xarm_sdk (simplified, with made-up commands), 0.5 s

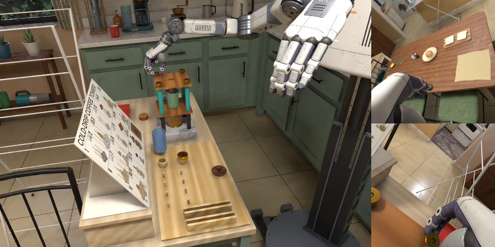R 323 -740 295, 1 0 -100, 89 -46 1, 17, tips 14 30 123, 24 59 124, 9 66 125, -10 43 56, -22 42 51. L 539 57 562, 0 0 -100, -100 0 0, 96, tips 15 12 123, 21 -106 124, 4 -106 125, -13 -107 122, -28 -104 102. Base. Camera 999 305 773, -53 -67 -52, -76 64 -5
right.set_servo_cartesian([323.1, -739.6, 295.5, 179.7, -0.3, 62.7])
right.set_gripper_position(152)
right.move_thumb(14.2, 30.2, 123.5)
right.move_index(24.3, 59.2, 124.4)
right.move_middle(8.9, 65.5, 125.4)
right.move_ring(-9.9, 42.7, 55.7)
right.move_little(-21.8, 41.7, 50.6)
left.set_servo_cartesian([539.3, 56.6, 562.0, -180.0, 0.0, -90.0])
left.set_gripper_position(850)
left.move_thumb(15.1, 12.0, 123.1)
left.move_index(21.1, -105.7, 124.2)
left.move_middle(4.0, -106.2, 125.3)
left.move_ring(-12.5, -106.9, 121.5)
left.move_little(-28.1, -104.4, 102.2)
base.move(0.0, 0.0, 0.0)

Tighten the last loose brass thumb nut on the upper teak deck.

right.set_servo_cartesian([323.0, -740.1, 295.6, 179.4, -0.5, 73.6])
right.set_gripper_position(204)
right.move_thumb(13.5, 26.5, 123.7)
right.move_index(24.3, 63.0, 124.7)
right.move_middle(8.8, 69.3, 125.3)
right.move_ring(-10.2, 42.3, 56.0)
right.move_little(-21.0, 40.8, 51.0)
left.set_servo_cartesian([539.2, 57.0, 562.0, -180.0, 0.0, -90.0])
base.move(0.1, 0.1, 0.0)
